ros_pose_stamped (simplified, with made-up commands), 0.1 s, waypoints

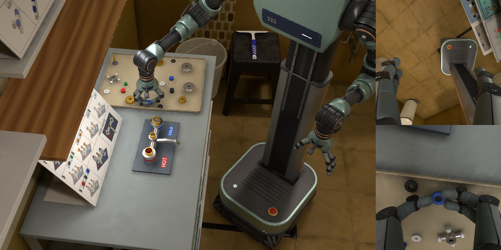R 391 -447 863, 0 0 -100, 71 -71 0, 14, tips 0 -17 130, 12 12 130, -12 16 131. L 243 249 922, -1 -2 -100, -7 -100 2, 126, tips 0 75 145, 12 -74 147, -12 -74 147. Base. Camera 1268 532 2244, -49 -43 -76, -65 76 -1
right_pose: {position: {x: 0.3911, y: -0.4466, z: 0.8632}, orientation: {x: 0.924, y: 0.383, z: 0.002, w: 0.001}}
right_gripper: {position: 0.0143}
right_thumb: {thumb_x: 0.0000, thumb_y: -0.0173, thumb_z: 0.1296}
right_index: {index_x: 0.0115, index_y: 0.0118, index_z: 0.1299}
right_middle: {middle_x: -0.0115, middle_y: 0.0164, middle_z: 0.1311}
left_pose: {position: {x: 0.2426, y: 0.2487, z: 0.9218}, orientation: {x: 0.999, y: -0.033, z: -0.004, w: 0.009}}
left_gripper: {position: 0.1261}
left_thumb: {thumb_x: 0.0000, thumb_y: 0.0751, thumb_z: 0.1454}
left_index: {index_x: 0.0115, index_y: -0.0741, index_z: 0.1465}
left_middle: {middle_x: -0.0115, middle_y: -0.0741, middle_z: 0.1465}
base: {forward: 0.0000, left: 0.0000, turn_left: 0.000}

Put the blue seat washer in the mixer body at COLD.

right_pose: {position: {x: 0.4154, y: -0.4107, z: 0.9030}, orientation: {x: 0.924, y: 0.383, z: 0.002, w: 0.000}}
right_gripper: {position: 0.0004}
right_thumb: {thumb_x: 0.0000, thumb_y: -0.0136, thumb_z: 0.1276}
right_index: {index_x: 0.0115, index_y: 0.0106, index_z: 0.1288}
right_middle: {middle_x: -0.0115, middle_y: 0.0113, middle_z: 0.1288}
left_pose: {position: {x: 0.2422, y: 0.2488, z: 0.9219}, orientation: {x: 1.000, y: -0.030, z: -0.003, w: 0.005}}
base: {forward: 0.0000, left: -0.0004, turn_left: 0.001}
